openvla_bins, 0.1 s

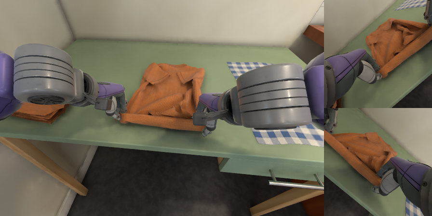R 111 49 392, -1 69 72, -6 -72 69, 19, tips 15 29 124, 21 64 125, 4 64 125, -12 64 122. L -124 22 418, 0 70 71, -27 69 -67, 0, tips 16 -43 123, 21 -58 126, 4 -56 125, -13 -51 122. Base. Head 6 46. Camera 1146, 0 -70 -72

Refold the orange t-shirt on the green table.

128 127 128 128 126 127 62 128 130 128 128 126 128 128 126 128 128 126 128 128 128 128 128 128 128 0 128 128 128 128 128 128 128 128 128 128 128 128 128 128 128 128 128
